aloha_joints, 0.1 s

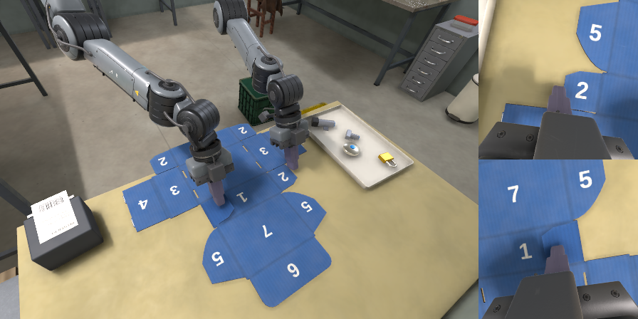R joints 39 -4 -27 48 -8 -64 35, 683 -69 25, 39 -1 -92, 0 -100 1, 0. L joints 31 -5 -9 57 9 -63 1, 683 168 17, 42 1 -91, 0 -100 -1, 0. Torso joints 487. Base. Camera 974 -211 555, -54 36 -76, 52 86 4
[0.539, -0.081, -0.154, 0.988, 0.164, -1.103, 0.012, 0.00, 0.685, -0.070, -0.478, 0.829, -0.142, -1.112, 0.604, 0.00, 0.487, 0.000, 0.000, 0.000]

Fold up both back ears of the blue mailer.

[0.531, -0.084, -0.158, 1.033, 0.166, -1.137, 0.010, 0.01, 0.684, -0.071, -0.481, 0.815, -0.140, -1.096, 0.604, 0.00, 0.487, 0.000, 0.000, 0.000]
